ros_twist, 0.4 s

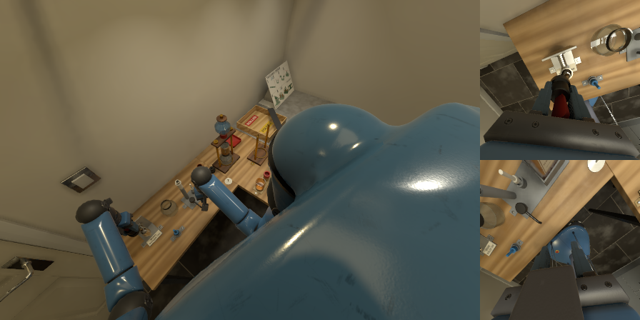R 404 -201 180, 4 0 -100, -52 -86 -2, 44. L 554 118 182, 0 0 -100, -44 -90 0, 33. Base. Camera 79 -57 914, 40 -46 -79, -75 -66 0

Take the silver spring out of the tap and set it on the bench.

right_twist: {linear: {x: 0.105, y: 0.209, z: -0.012}, angular: {x: -0.01, y: 0.08, z: 0.44}}
right_gripper: {position: 0.044}
left_twist: {linear: {x: -0.020, y: 0.211, z: -0.003}, angular: {x: 0.00, y: 0.00, z: 0.00}}
left_gripper: {position: 0.020}
cmd_vel: {linear: {x: 0.000, y: 0.000}, angular: {z: 0.000}}
